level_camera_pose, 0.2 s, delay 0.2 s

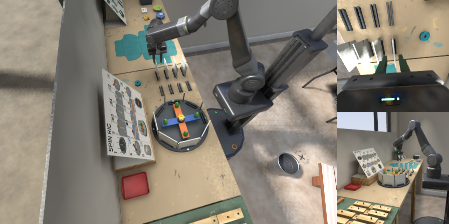R -55 755 785, 0 100 0, -98 0 -22, 32. Base. Camera 917, 2 88 47, 100 -2 0
R486689446500600500402500478032 B500500500

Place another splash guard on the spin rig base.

R485692449501600500403500476032
